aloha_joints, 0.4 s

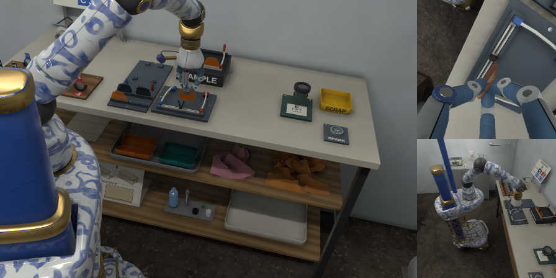R joints 83 41 41 92 -31 61 -9, 336 -407 101, -5 2 -100, 92 -40 -5, 0, tips 0 -7 146, 5 5 145, -6 5 146. Torso joints 519. Base. Camera -744 -221 798, 75 -19 -63, -18 -98 7
[1.450, 0.716, 0.711, 1.609, -0.539, 1.066, -0.161, 0.00, 0.000, -0.007, 0.146, 0.005, 0.005, 0.145, -0.006, 0.005, 0.146, 0.519, 0.000, 0.000, 0.000]

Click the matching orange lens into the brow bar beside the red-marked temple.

[1.438, 0.779, 0.669, 1.592, -0.571, 1.019, -0.172, 0.14, 0.000, 0.014, 0.133, -0.017, -0.010, 0.127, 0.018, -0.011, 0.126, 0.519, 0.000, 0.000, 0.000]
